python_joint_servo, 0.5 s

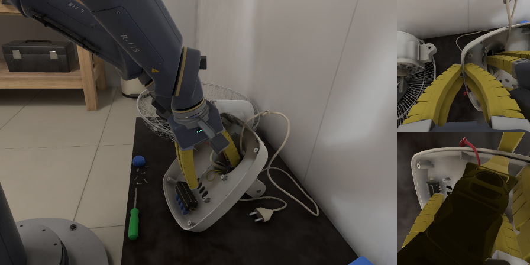R joints 37 1 -99 39 39 -38 -20, 537 -4 90, 34 10 -93, 90 25 36, 81. L joints 2 -4 -20 63 -31 -32 57, 539 89 147, 72 1 -70, 3 -100 1, 0. Camera 449 -473 432, 10 88 -46, 99 -9 5
right.servo_j([0.647, 0.014, -1.720, 0.676, 0.685, -0.666, -0.344])
right.gripper.move(0.081)
left.servo_j([0.036, -0.070, -0.340, 1.108, -0.536, -0.560, 0.997])
left.gripper.move(0.000)

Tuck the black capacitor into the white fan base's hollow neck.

right.servo_j([0.648, 0.101, -1.701, 0.877, 0.662, -0.790, -0.258])
right.gripper.move(0.080)
left.servo_j([0.035, -0.068, -0.344, 1.109, -0.533, -0.562, 0.993])
